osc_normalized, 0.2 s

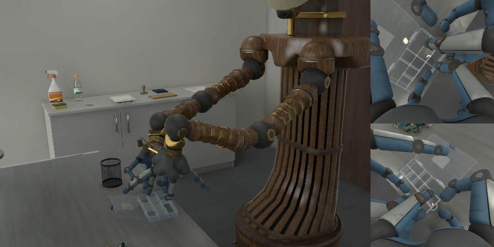R 927 341 42, 40 56 -72, 1 -79 -61, 14, tips 0 0 179, 35 0 132, 0 34 132, -35 0 132. L 881 399 48, 4 -33 -94, -20 -93 31, 12, tips 0 16 179, 146 0 158, 0 -16 179, -146 0 157. Camera 1344 1606 667, -40 -88 -27, -91 42 -3

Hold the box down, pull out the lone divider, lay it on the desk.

[0.006, 0.006, -0.026, 0.000, 0.000, 0.000, 0.85, 0.000, 0.000, 0.000, 0.000, 0.000, 0.000, 0.000, 0.000, 0.000, 0.000, 0.000, 0.000, 0.017, -0.024, -0.016, 0.000, 0.000, 0.000, 0.88, 0.000, 0.000, 0.000, 0.000, 0.000, 0.000, 0.000, 0.000, 0.000, 0.000, 0.000, 0.000]
